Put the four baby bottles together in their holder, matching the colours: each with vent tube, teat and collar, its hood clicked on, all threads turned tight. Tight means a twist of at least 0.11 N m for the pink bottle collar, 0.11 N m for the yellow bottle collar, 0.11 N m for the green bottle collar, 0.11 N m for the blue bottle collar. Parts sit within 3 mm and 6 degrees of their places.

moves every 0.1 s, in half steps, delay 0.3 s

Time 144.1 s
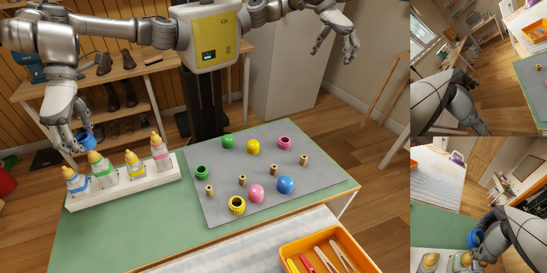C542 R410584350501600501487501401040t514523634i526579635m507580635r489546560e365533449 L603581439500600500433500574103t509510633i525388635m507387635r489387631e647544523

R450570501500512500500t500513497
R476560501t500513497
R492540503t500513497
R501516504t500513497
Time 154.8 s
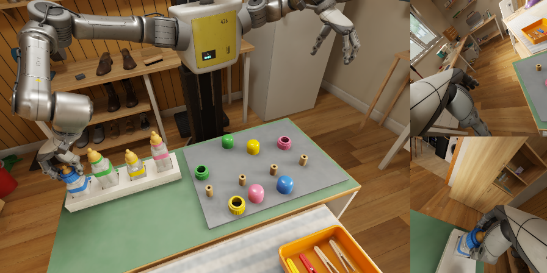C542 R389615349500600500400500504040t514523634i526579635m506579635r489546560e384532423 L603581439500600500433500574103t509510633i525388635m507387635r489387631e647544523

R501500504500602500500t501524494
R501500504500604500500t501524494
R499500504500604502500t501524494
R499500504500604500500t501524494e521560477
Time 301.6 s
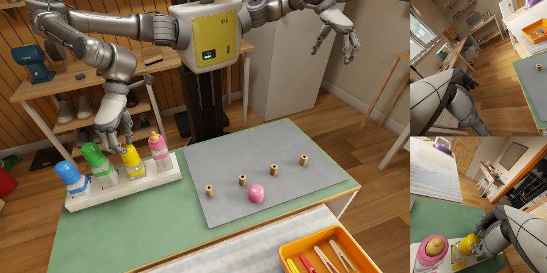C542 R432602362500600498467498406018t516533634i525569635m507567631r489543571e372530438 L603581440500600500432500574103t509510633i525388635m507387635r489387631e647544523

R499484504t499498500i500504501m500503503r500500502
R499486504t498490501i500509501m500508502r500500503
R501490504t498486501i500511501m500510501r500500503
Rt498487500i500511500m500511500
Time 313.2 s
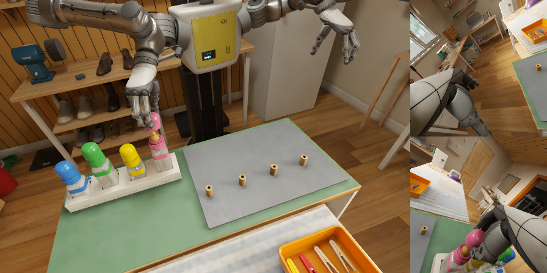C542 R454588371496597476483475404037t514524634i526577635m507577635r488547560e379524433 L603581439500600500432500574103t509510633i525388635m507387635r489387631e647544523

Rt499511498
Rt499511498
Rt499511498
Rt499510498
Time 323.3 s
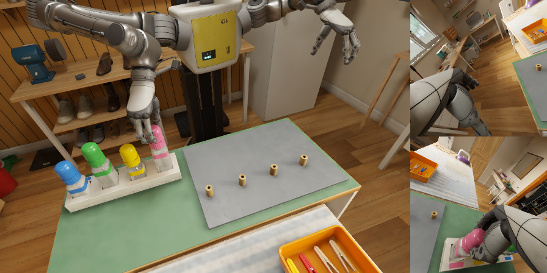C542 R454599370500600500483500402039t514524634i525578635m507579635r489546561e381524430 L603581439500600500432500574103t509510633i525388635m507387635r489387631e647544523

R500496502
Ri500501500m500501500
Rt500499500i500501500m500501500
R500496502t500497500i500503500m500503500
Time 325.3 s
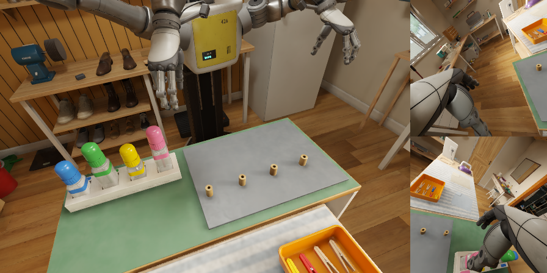C542 R476568370500600500483500402079t511503634i526599636m507599635r489544571e398509423 L603581439500600500433500574103t509510633i525388635m507387635r489387631e647544523

hold
hold
hold
hold
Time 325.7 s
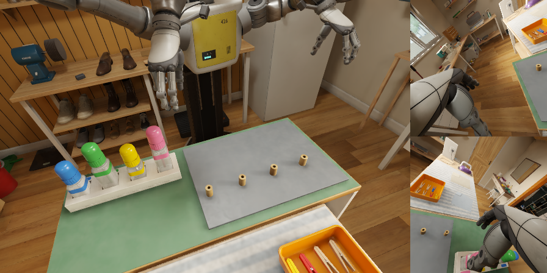C542 R476568370500600500483500402079t511503634i526599636m507599635r489544571e398509423 L603581439500600500432500574103t509510633i525388635m507387635r489387631e647544523

hold
hold
hold
hold
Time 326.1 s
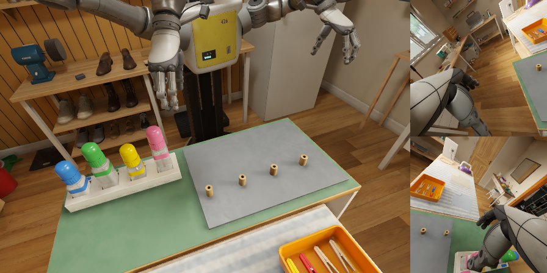C542 R476569370500600500483500402079t511503634i526599636m507599635r489544571e398509423 L603581439500600500432500574103t509510633i525388635m507387635r489387631e647544523

done
